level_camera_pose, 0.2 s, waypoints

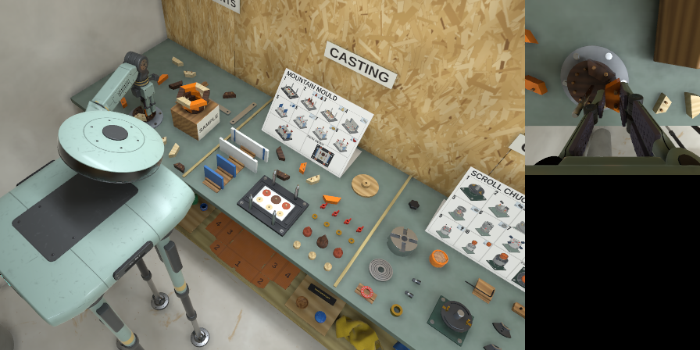R -441 1227 1245, 0 100 0, 78 0 -62, 22. Base. Camera 1318, 4 81 59, 100 -5 0
R390807561500600500578500438022 B500500500

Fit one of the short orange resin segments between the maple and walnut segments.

R390809561500600500578500438012
